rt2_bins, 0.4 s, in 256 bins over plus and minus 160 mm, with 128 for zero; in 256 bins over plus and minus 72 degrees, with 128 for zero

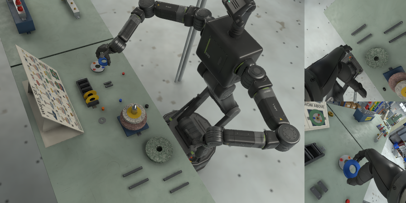R 523 -420 965, 0 0 -100, 34 -94 0, 65, tips 14 2 125, 24 83 126, 7 82 125, -10 42 56, -22 42 51. L 394 318 1047, 8 -75 -65, 0 -65 76, 96, tips 15 31 111, 21 -125 111, 4 -125 113, -13 -125 109, -30 -120 89. Base. Camera 965 696 2294, -35 -45 -82, -87 48 11

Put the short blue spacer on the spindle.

0 128 200 152 128 128 146 121 128 128 128 128 128 128 128 128 128 128 128 128 128 128 128 128 128 128 128 128 128 0 128 128 128 128 128 128 128 128 128 128 128 128 128 128 128 128 128 128
